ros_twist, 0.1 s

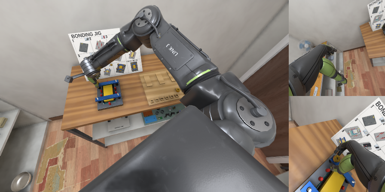R 607 -52 77, 0 0 -100, 100 -2 0, 41, tips 15 19 124, 24 74 125, 6 75 125, -10 41 63, -22 40 57. L 402 371 477, 0 0 -100, -100 0 0, 96, tips 15 12 123, 21 -106 124, 4 -106 125, -13 -107 122, -28 -104 102. Base. Head -37 56. Camera 80 -40 581, 44 -33 -83, -60 -80 0

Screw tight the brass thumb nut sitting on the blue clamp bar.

right_twist: {linear: {x: -0.035, y: -0.025, z: -0.006}, angular: {x: 0.00, y: 0.00, z: 0.00}}
right_gripper: {position: 0.041}
right_thumb: {thumb_x: 0.000, thumb_y: 0.000, thumb_z: 0.000}
right_index: {index_x: 0.000, index_y: 0.000, index_z: 0.000}
right_middle: {middle_x: 0.000, middle_y: 0.000, middle_z: 0.000}
right_ring: {ring_x: 0.000, ring_y: -0.001, ring_z: 0.017}
right_little: {little_x: -0.003, little_y: -0.001, little_z: 0.015}
left_twist: {linear: {x: 0.000, y: 0.000, z: 0.000}, angular: {x: 0.00, y: 0.00, z: 0.00}}
left_gripper: {position: 0.096}
left_thumb: {thumb_x: 0.000, thumb_y: 0.000, thumb_z: 0.000}
left_index: {index_x: 0.000, index_y: 0.000, index_z: 0.000}
left_middle: {middle_x: 0.000, middle_y: 0.000, middle_z: 0.000}
left_ring: {ring_x: 0.000, ring_y: 0.000, ring_z: 0.000}
left_little: {little_x: 0.000, little_y: 0.000, little_z: 0.000}
cmd_vel: {linear: {x: 0.000, y: 0.000}, angular: {z: 0.00}}
head: {pan: 0.00, tilt: 0.00}
